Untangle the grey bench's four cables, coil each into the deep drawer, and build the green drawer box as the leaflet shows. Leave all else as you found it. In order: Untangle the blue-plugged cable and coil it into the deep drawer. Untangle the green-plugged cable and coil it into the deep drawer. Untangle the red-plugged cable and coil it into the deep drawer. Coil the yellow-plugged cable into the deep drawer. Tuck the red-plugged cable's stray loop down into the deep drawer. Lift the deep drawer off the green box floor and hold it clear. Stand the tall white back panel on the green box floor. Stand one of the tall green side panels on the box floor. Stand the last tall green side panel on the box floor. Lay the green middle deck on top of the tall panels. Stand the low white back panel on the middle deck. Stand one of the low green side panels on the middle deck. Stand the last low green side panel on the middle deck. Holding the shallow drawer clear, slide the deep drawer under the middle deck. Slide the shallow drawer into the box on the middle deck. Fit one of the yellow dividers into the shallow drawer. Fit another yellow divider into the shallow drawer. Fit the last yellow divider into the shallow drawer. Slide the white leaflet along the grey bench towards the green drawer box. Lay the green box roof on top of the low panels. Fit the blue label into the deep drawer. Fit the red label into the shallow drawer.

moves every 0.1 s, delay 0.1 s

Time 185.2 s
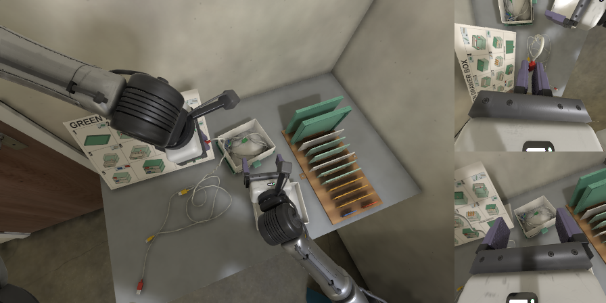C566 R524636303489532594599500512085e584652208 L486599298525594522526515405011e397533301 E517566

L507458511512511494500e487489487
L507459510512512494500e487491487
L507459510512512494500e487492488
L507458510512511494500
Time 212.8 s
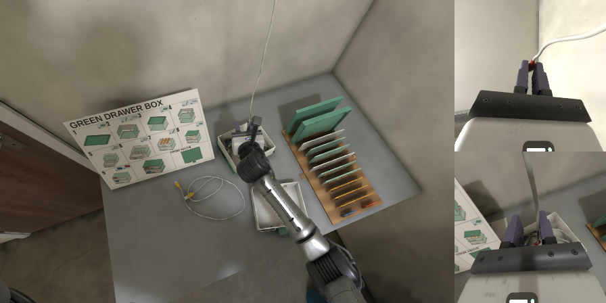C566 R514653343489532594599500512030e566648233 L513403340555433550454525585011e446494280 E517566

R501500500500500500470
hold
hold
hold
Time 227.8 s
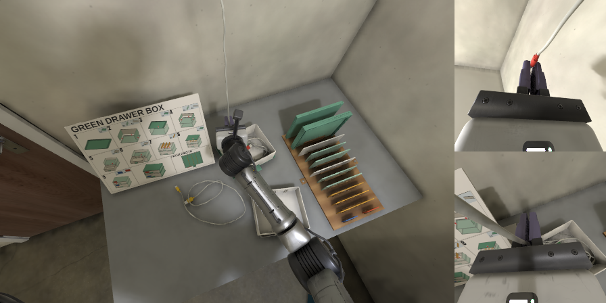C565 R501652350489532594599500511003e554646241 L502442347574511566434534567005e423496282 E518564

E513392
E516368
E517354
E518350
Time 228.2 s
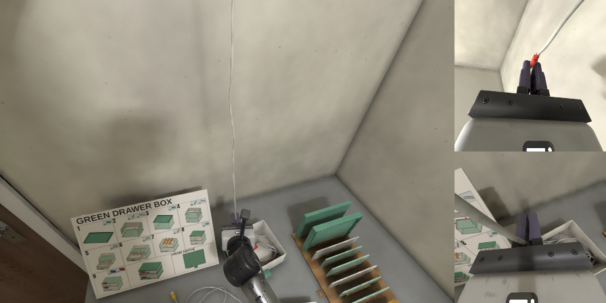C541 R506658345494532595600500506003e553652233 L506448342577511562438534571005e425502281 E521537

E517359
E515378
E511407
E507442
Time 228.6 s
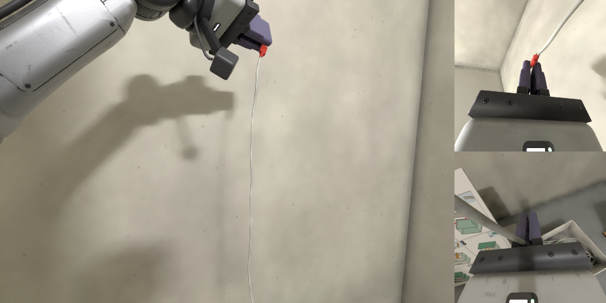C506 R516669340501532595600500499003e555663225 L516459337582511557443534575005e430513282 E525503

hold
hold
hold
hold
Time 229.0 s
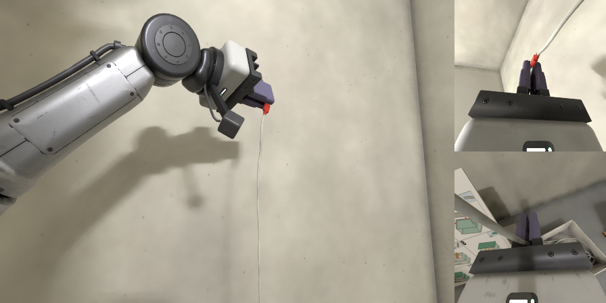C494 R517676343505532595600500495003e552670227 L517467340584511553446534577005e429520288 E526494

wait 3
E498512
E495535
E492567
E488599
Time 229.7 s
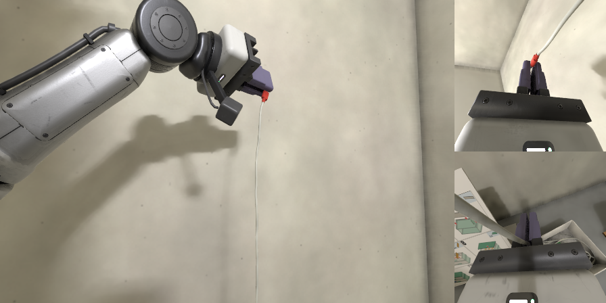C497 R514680340503532595600500496003e550674224 L514470338583511554445534576005e426524285 E525499

E485626
E483643
E482650
E483645
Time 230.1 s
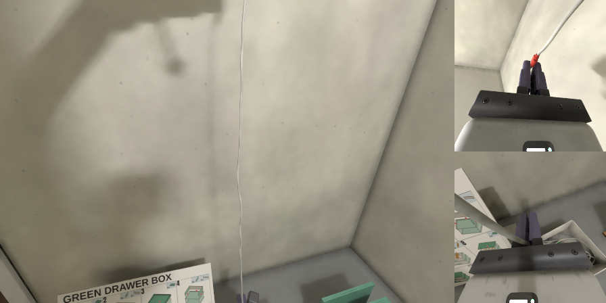C524 R510663342497532595600500503003e554657229 L510453340579511560440534573005e427507281 E521530

E485628
E488602
E492568
hold
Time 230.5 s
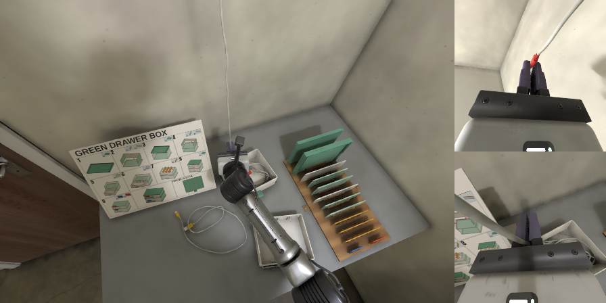C559 R506655349491532594600500509003e556649239 L506445347575511565436534569005e426499283 E518561

hold
hold
hold
hold
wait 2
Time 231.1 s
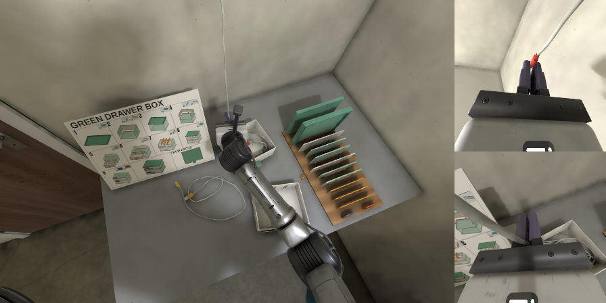C566 R501651351489532594599500512003e554645241 L502442348574511566434534567005e423496282 E517566

R497510505 L499510506497500504500
R494520511 L497520512493500508500
R493525512 L496527513492500509500
R494527509 L497529509492500509500
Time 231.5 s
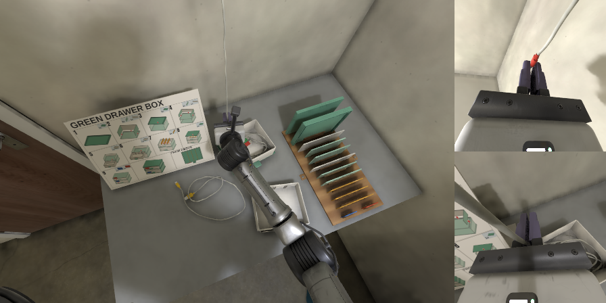C566 R499657354489532594599500512003e551645242 L501447351573521565432533565005e425497283 E517566

R500527498 L503529499492500509500
R508523486e500512483 L510525487492500509500e499496496
R516518477e511515475 L517520478491500509500e505491491
R519514474 L522516474491500509500
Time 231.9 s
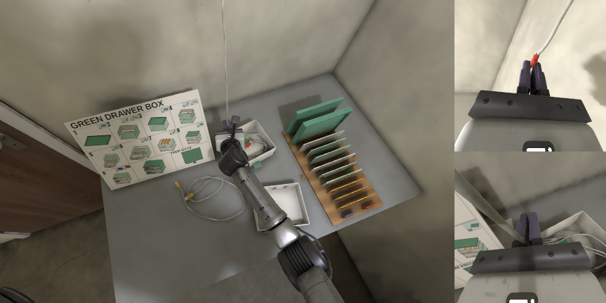C566 R501668351489532594599500512003e548647239 L503459349569538562427532561005e424498284 E517566

R519514477 L521516476492500509500
R516516481 L518517480492500509500
R511517485 L513518485492500509500
R509515488500500500522 L511517488492500509500
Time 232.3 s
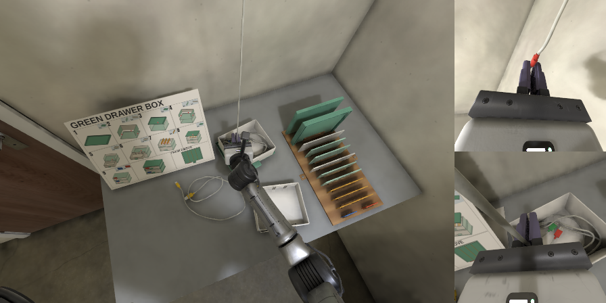C566 R508674341489532594599500512003e555652229 L512467339562554556423529557005e429495282 E517566

R505509493 L506510493
hold
hold
hold
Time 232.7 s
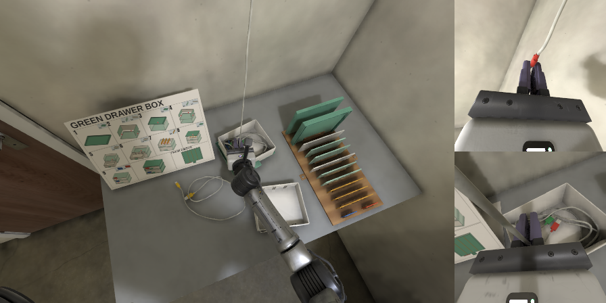C566 R510677339489532594599500512010e557654226 L514470337559561553421527556005e432494281 E517566

R500500500
hold
hold
R500500498501500500540
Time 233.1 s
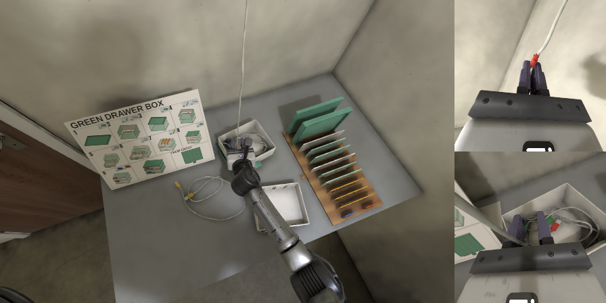C566 R510677339489532594599500512025e556654226 L514470337559561553421527556005e432494281 E517566

R500498487501500500540
R499497473500500500540
R499496462499500500540
R498491459500500500540
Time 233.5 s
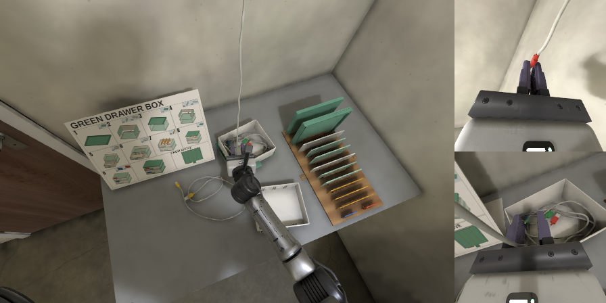C566 R510676331489532594599500512029e558656220 L514470337559561553422527556005e432494281 E517566

R499477470500500500540
R500463484500500500540e511500494
R500454496501500500533
R499453502501500500489
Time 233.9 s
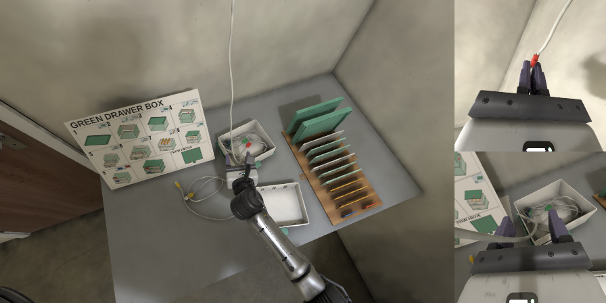C566 R509665320489532594599500512065e564657212 L514470337559561553422527556005e432494281 E517566

R499457512
R498463522
R497473526
R497484523
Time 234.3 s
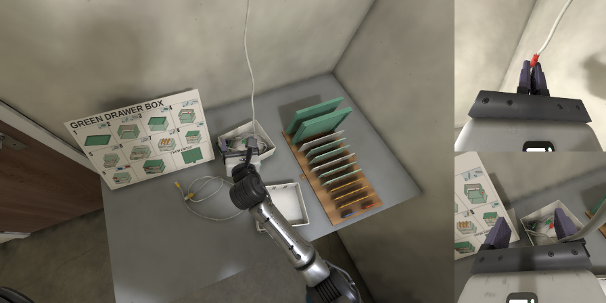C566 R509647326489531594599500512075e566654221 L514470337559561553421527556005e432494281 E517566

R499493513
R500498504
hold
R500500500500500500460
